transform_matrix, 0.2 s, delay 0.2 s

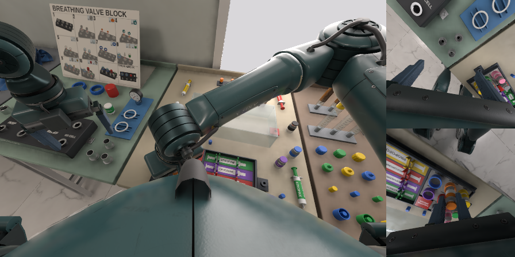R 271 47 927, 14 9 -99, -52 86 1, 23. L 325 269 998, -1 1 -100, 41 -91 -1, 110. Base. Head 0 52. Camera 104 0 1312, 62 0 -79, 0 -100 0
right matrix: -0.844 -0.518 0.139 0.271 -0.509 0.855 0.095 0.047 -0.168 0.009 -0.986 0.927; gripper: 0.023
left matrix: 0.912 0.409 -0.009 0.325 0.409 -0.912 0.005 0.269 -0.006 -0.008 -1.000 0.998; gripper: 0.110
base: 0.000 0.000 0.000
head: 0.000 0.907

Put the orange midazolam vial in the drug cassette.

right matrix: -0.844 -0.518 0.139 0.271 -0.509 0.855 0.095 0.047 -0.168 0.009 -0.986 0.917; gripper: 0.018
head: 0.000 0.905
